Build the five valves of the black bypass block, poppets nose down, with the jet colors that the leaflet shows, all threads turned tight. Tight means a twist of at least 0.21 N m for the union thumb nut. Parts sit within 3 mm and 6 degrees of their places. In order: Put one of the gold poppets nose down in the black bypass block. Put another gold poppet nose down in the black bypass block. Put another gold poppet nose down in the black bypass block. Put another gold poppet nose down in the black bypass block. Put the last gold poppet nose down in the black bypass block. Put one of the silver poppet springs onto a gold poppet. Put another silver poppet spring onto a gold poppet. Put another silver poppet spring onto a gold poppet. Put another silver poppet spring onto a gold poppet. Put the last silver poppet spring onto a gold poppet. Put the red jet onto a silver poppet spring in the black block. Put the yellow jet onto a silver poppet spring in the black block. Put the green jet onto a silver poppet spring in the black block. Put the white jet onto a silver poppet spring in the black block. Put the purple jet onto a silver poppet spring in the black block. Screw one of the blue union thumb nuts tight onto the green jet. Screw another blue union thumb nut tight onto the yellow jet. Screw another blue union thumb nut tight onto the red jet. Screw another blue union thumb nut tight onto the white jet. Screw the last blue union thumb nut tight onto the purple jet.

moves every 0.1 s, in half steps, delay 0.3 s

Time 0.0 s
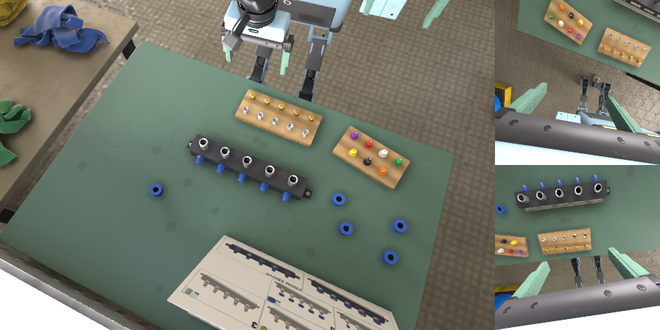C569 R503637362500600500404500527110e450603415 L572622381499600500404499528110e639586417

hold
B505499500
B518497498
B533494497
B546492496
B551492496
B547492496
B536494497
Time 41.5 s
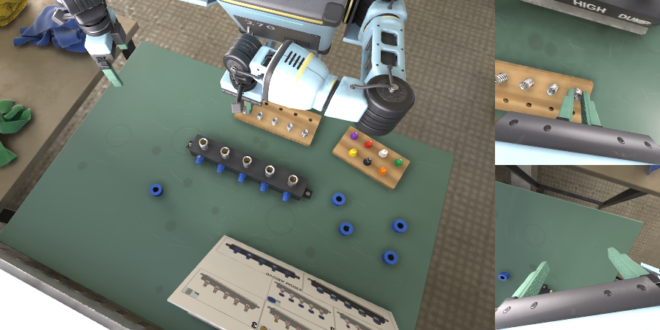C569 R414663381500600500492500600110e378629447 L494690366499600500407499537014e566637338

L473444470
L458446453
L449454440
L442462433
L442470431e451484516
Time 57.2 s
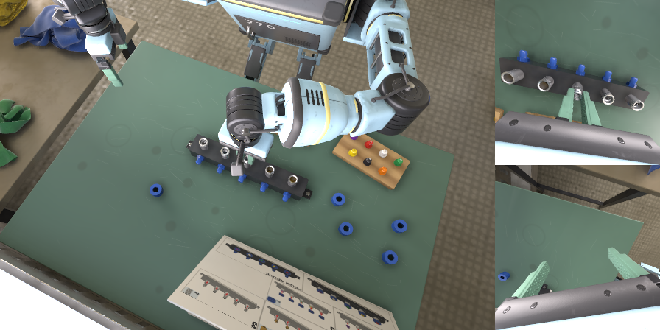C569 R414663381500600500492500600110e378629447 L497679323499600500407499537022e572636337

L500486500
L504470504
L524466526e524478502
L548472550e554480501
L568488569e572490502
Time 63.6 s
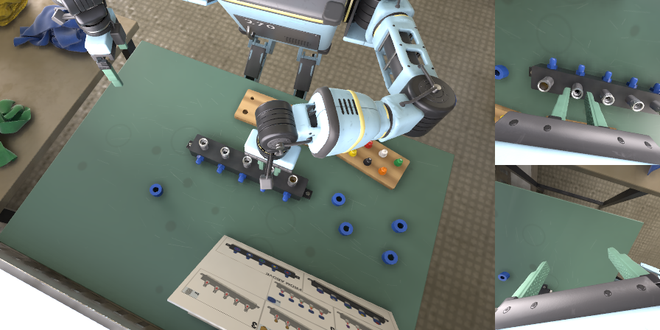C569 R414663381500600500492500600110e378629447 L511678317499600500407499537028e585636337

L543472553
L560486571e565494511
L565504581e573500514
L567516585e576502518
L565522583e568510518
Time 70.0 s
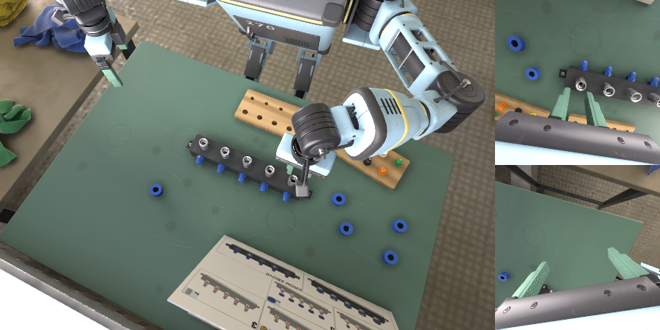C569 R414663381500600500492500600110e378629447 L530672313499600500408499539028e598636339

L595504554502510498500e594506548
L593510552502510500500e591510555
L595516552502510500500
L595522552502510500500
L589528551502510500500
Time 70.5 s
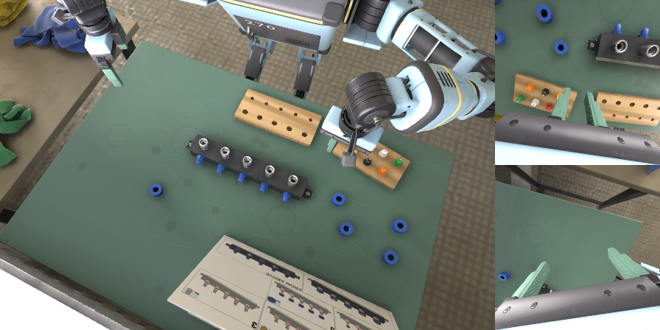C569 R414663381500600500492500600110e378629447 L554670327499600499412500547028e622636349

L574538544500508500500
L557546533500508498500
L534544519502506498500
L511534507
L500518500
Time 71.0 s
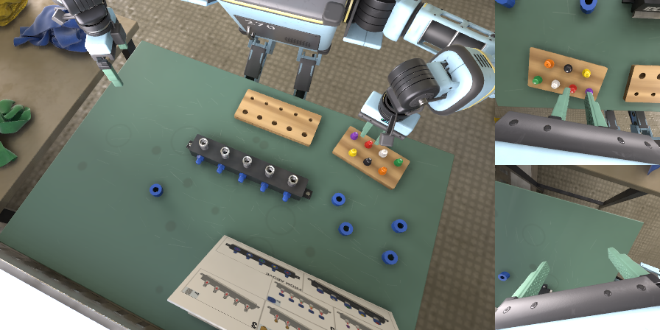C569 R415663381500600500492500600110e378629447 L575676339499600499416499554028e644642367

hold
hold
hold
L500516498
L500532498
L500532498
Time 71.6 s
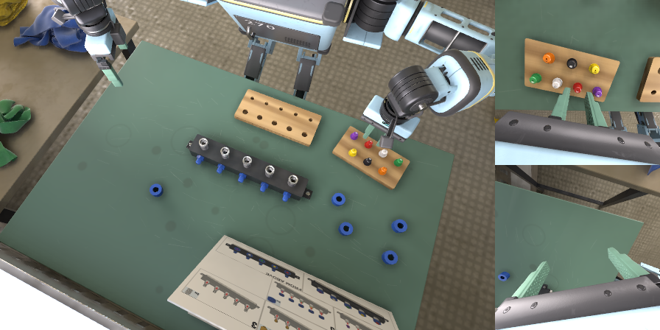C569 R414663381500600500492500600110e378629447 L579684341500600500417500556028e648645372

L500522500
L500510500
hold
L500500500
L500500500500500502480
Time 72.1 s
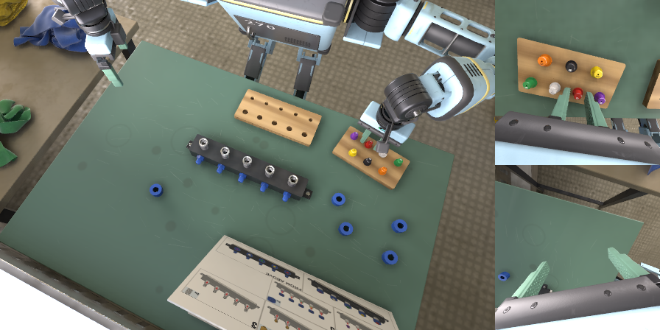C569 R414663381500600500492500600110e378629447 L579690341500600500417500556028e648646373

hold
hold
hold
hold
hold
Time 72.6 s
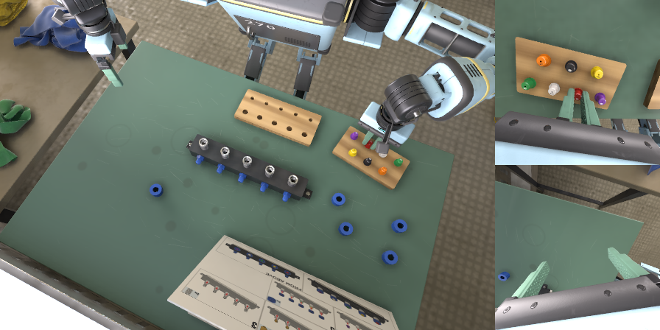C569 R414663381500600500492500600110e378629447 L579690341499600500417499556013e649647373

L500490500
L500474500
L489456493500498498500
L468440483500494498500
Re500500500 L443438469500492500500e449470438
L424448456500490500500e432468428
L414458451500490500500e422470426
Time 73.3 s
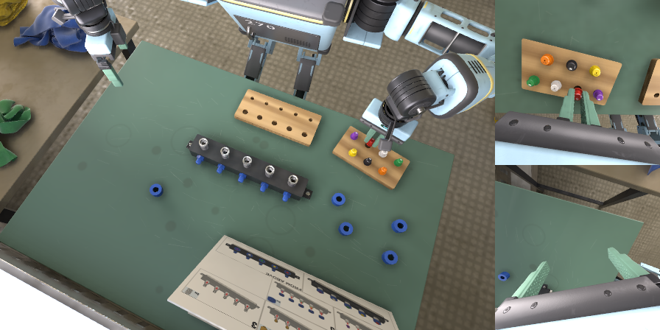C569 R415663381500600500492500600110e378629447 L579685340499600500417500556013e647645371

L409466449500490500500
L407472448498490500500
L405478448498490500500
L405484446498490500500
L405492446498492500500
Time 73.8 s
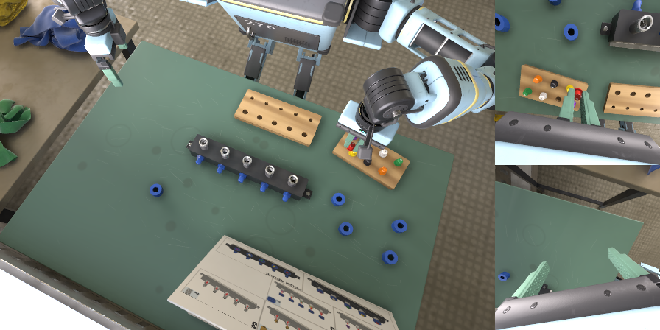C569 R414663381500600500492500600110e378629447 L558671329499600501412499548013e628638353

L409502449498492502500e411490469
L422518456498490502500e424494478
L447528468498492502500
L477534484
L496526494
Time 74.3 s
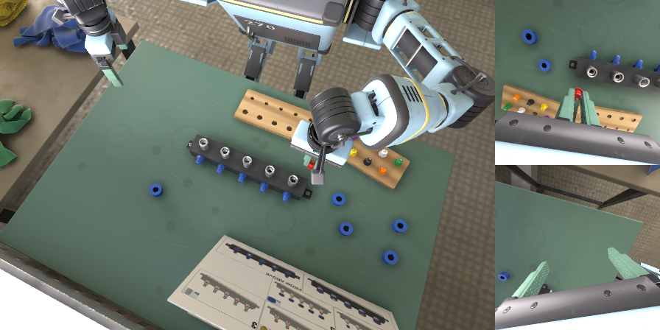C569 R414663381500600500492500600110e378629447 L533668315499600501409499541013e602634341

L502514500500500500500
hold
hold
hold
L500504498
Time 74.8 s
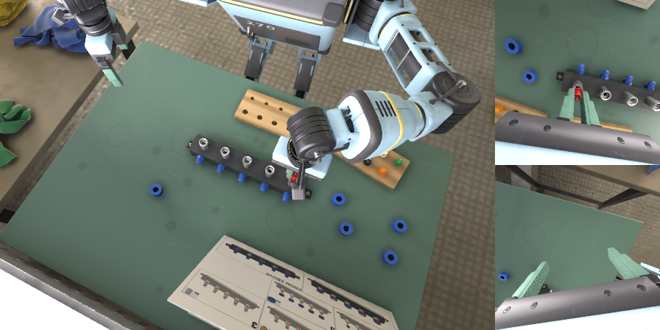C569 R415663381500600500492500600110e378629447 L526674311499600500407499537013e596636339

L500510498
L500512498
L500512500
L500514500
L500516500500502500500
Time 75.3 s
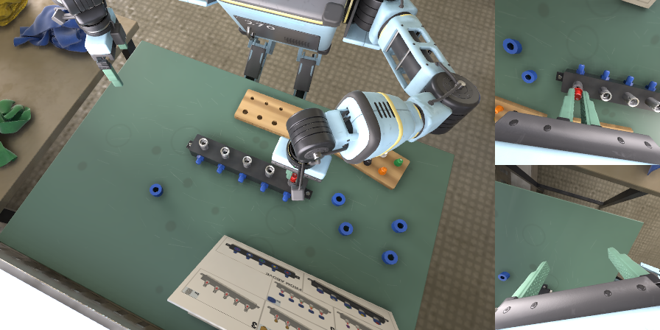C569 R414663381500600500492500600110e378629447 L526675311499600500407499537013e596636338

L500516498500516500500
L500510498500528500500
L500508500500520500500
L500506500
hold
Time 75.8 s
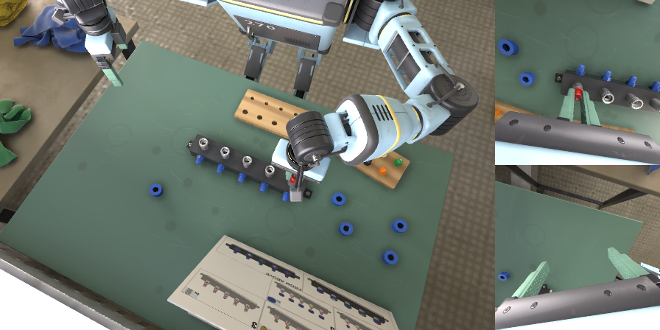C569 R414663382500600499492501600110e378629447 L526677311499600500409499541013e596638338

hold
L500504500500502498515
hold
L500502498500500500500
hold
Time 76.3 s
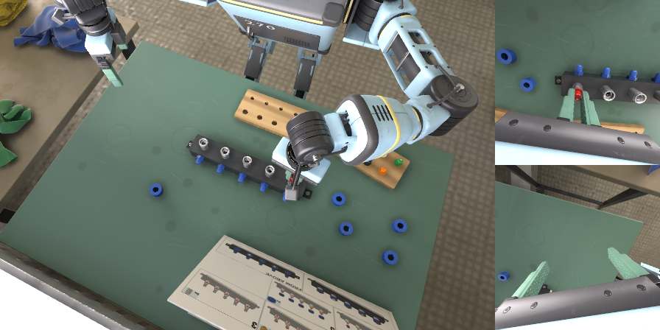C569 R414663381500600500492500600110e378629447 L526678311498600500413499549014e597638338

L500488500
L500468500
L515458509
L542462525500502500500e539478513
L567474538500504500500
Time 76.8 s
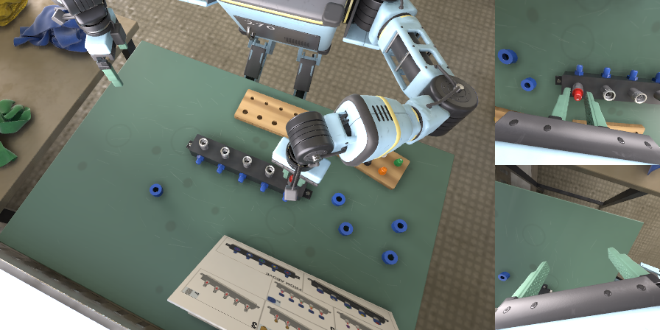C569 R414663381500600500492500600110e378629447 L526676311499600500413499550028e596638338

L584490547500504500500
L591504551502504500500
L593512550502504500500
L593520552502506498500
L589526553
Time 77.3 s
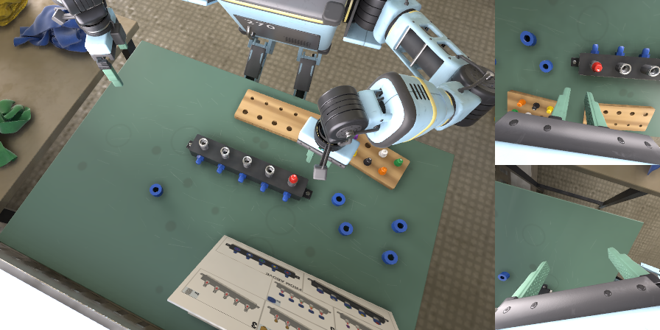C569 R414663381500600500492500600110e378629447 L541670319499600499414499552028e609635343

L578534546500504500500
L563544537500504500500
L542546525502504500500
L519538510
L504526502e509500507
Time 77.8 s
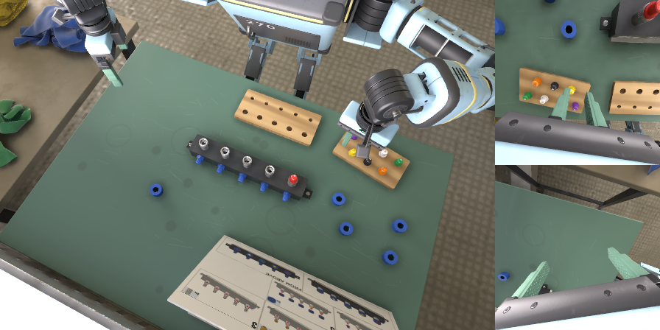C569 R414663381500600500492500600110e378629447 L564676332499600499417500555028e633641356

L500512500e504496504
hold
hold
hold
L500518500
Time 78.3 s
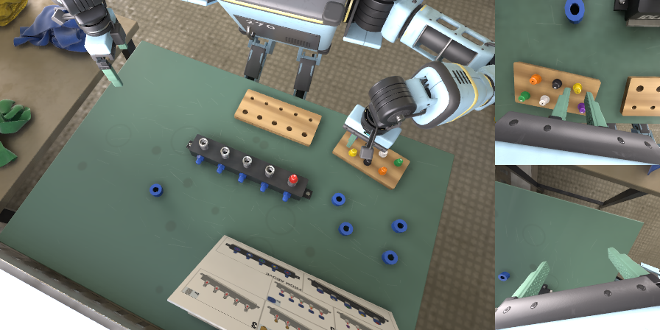C569 R414663381500600500492500600110e378629447 L568684335499600499417500556028e639643361

L500534500
L500534500
L500522500
L498510500
hold
hold
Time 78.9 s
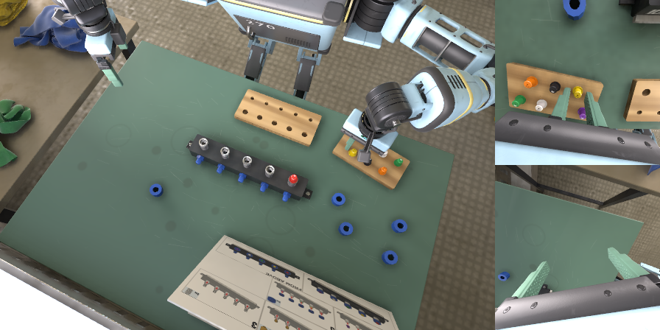C569 R414663381500600500492500600110e378629447 L568689334499600500417500556028e639645362

L500500500500500500481
hold
hold
hold
L500498500
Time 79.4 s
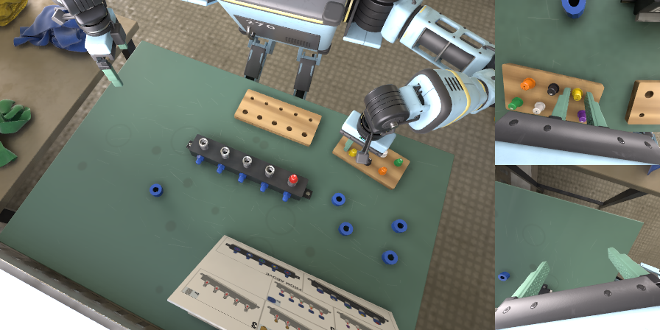C569 R414663381500600500492500600110e378629447 L568690334499600500417500556024e639646361

L500482500500500500496
L498462498500500500504
L477446494500496500500
L455440486500492500500
L430444478500490498500
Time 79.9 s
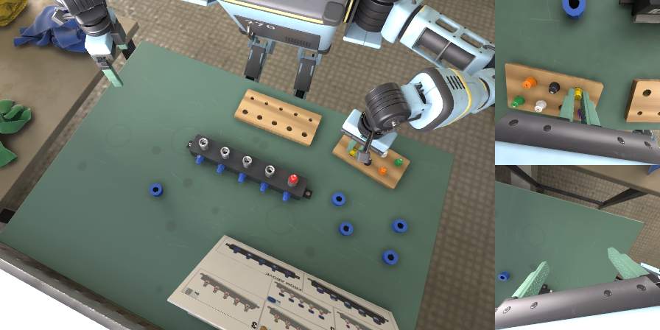C569 R414663381500600500492500600110e378629447 L568688334499600499417500556013e639645361

L413454471500490498500e419468443
L405464470500490500500e409468445
L401470470500490500500e406472452
L399476468500490500500e402476458
L399480466498490502500
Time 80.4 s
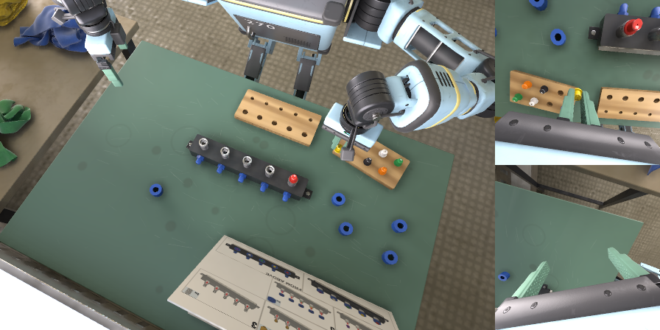C569 R414663381500600500492500600110e378629447 L551673329500600500413500550013e625639350

L399488468498492502500
L401494468498492502500
L411510471498490500500
L428524478498490500500
L461530487
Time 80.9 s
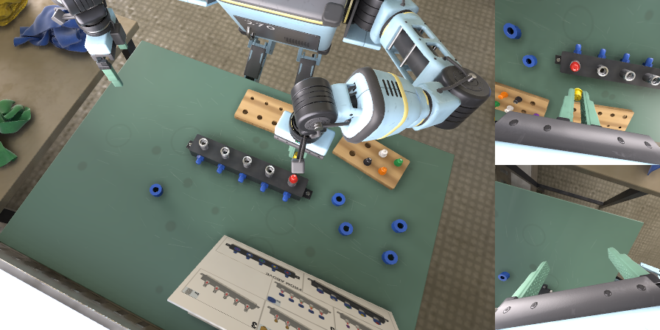C569 R414663381500600500492500600110e378629447 L524668321499600501409499542013e599633340

L488530495e494506499
L500518498500500502500e504502500
hold
hold
hold
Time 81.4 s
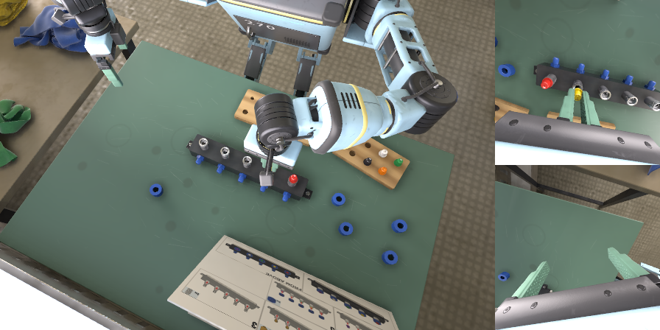C569 R414663381500600500492500600110e378629447 L511674317499600500407500537013e584634337

L502506500
L502510500
L500512500
L500512500
L500516500
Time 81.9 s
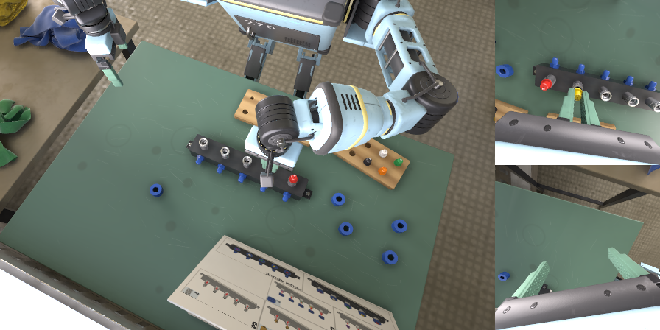C569 R414663381500600500492500600110e378629447 L512675317499600500407499537013e584634337

L500516500500502500500
L500512500500516500500
L500510500500528500500
L500508500502522500500
L500506500
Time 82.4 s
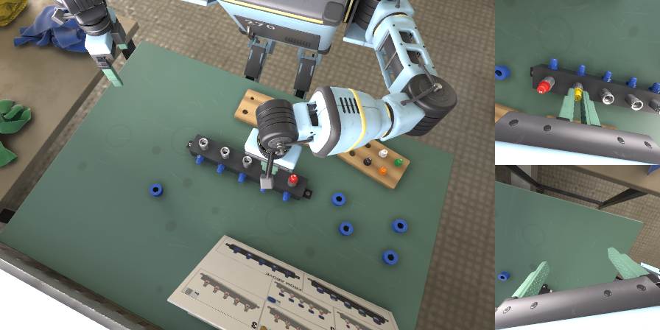C569 R414663381500600500492500600110e378629447 L511678317499600500407499537013e585636337

L500504500
hold
hold
L500504500500500500515
hold
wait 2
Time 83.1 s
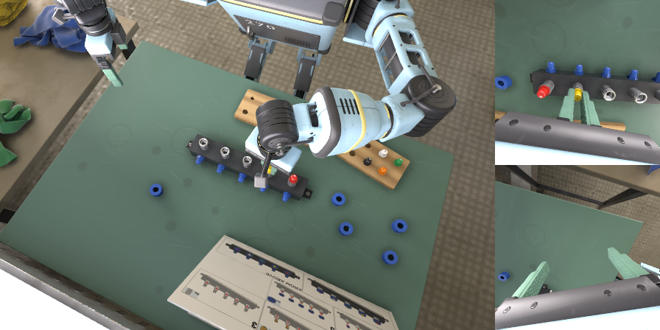C569 R414663381500600500492500600110e378629447 L511678317499600500413499550013e585637337

L500488500
L500468500
L516456503
L549454506500502498500
L579464509e569484512
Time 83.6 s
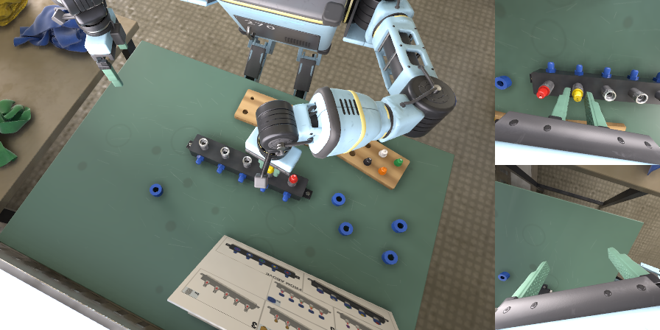C569 R414663381500600500492500600110e378629447 L512677317499600500413499550028e585637337

L598476514500502500500e594488520
L608488515500502500500e603484529
L610496515e601490536
L610500515502502500500e600506540
L608504515502504500500e594512544
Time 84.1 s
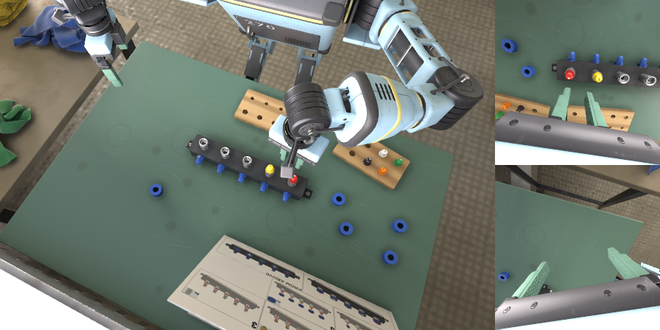C569 R414663381500600500492500600110e378629447 L527667319499600500414499551028e598632340

L608508515500504498500
L610510515
L610514515502502500500
L607516513502502500500
L605520513500504498500
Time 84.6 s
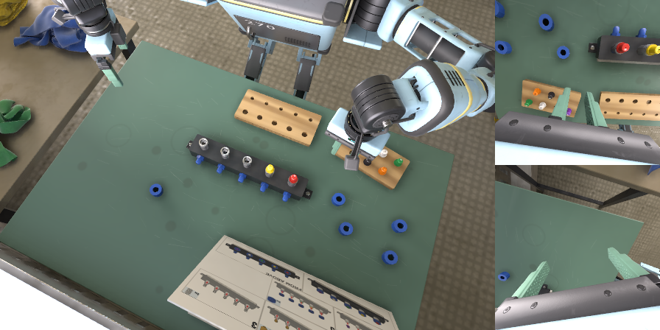C569 R414663381500600500492500600110e378629447 L553667322499600500415499553028e625633351

L603526513
L596536514500502500500
L579544511500502500500
L553546508
L524540502
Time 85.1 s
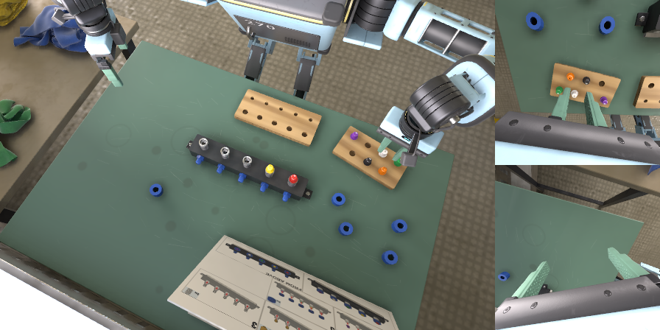C569 R414663381500600500492500600110e378629447 L585673327499600499417500555028e646641369

L506528499
L500512500
hold
hold
hold
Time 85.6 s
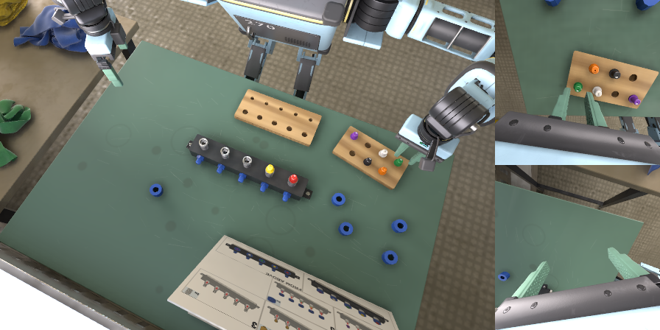C569 R414663381500600500492500600110e378629447 L598683328500600499417500556028e653646380

L498518498
L498532498
L498532498502502500500
L500522500
L500510500
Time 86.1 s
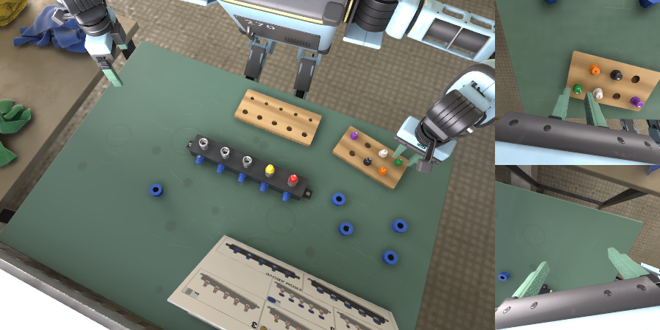C569 R414663381500600500492500600110e378629447 L597686328500600499417500556028e653646380

hold
hold
L500500500500500500481
hold
hold
hold
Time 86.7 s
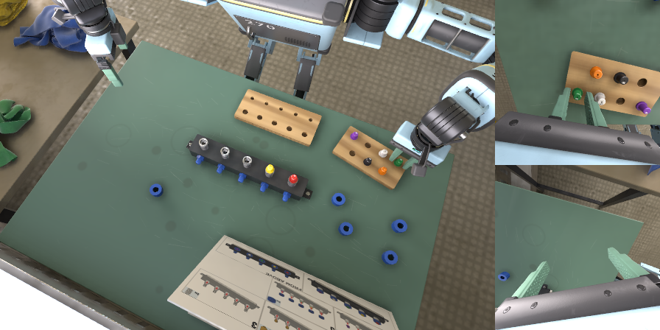C569 R414663381500600500492500600110e378629447 L597690328500600500418500557028e653647380

L500490500
L500474500500500500496
L484456499500498500504
Re500500500 L458444498500496500500e479478464
L431444496500494500500
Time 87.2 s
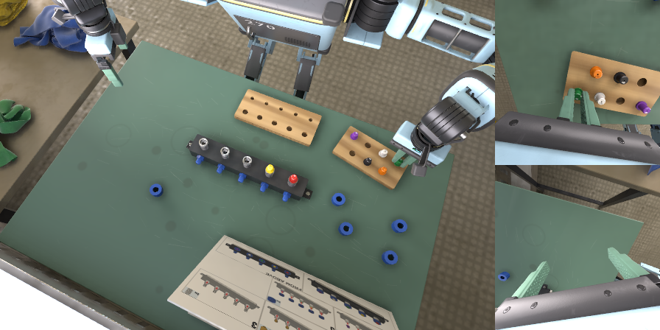C569 R414663381500600500492500600110e378629447 L597689328500600500418500557013e653647380

L409452494500492500500
L395464495500494500500
L391470495500494500500
L391476495500494500500e428470434
L391480493500494502500e421468438
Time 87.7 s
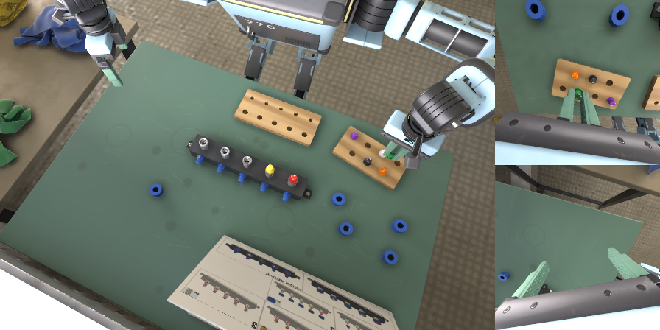C569 R414663381500600500492500600110e378629447 L584676327500600500415500553013e645641369

L389482493498494502500e415472443
L389484495500494500500e409474447
L389486495500494500500
L387488494498494502500
L389492493498494502500
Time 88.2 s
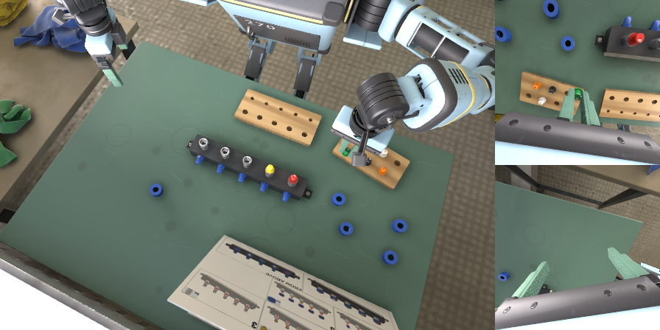C569 R414663381500600500492500600110e378629447 L554669326499600500412499548013e624634351

L389496495500494500500e397482475
L389500495500492500500e398482483
L387502494498492502500
L393510495498494502500
L407522496500494500500
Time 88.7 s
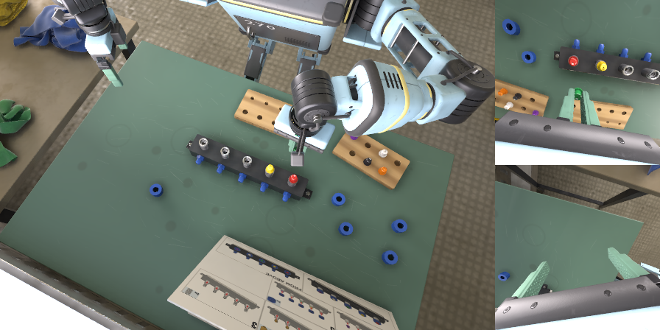C569 R414663381500600500492500600110e378629447 L524667324500600501410499543013e597628340

L437530495
L472534496
L494526499498500502500
L502512500
hold
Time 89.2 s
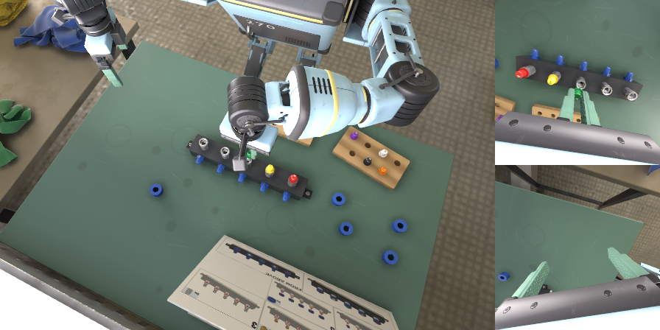C569 R414663381500600500492500600110e378629447 L498671323500600501407500537013e572629339

hold
hold
L500506498
L500510498
L500512498
